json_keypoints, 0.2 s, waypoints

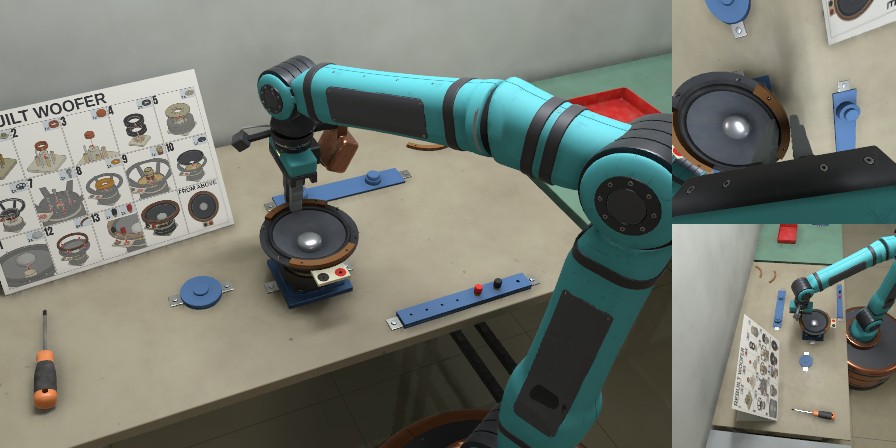R 480 279 122, 0 0 -100, 99 14 1, 18. Camera -450 467 901, 72 -21 -66, -25 -97 3
{"arm": {"points": [479.9, 278.5, 241.9, 461.8, 276.0, 121.8, 499.2, 281.3, 122.0]}}

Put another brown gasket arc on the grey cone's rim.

{"arm": {"points": [480.9, 278.1, 250.6, 462.9, 275.7, 130.5, 500.3, 281.0, 130.7]}}
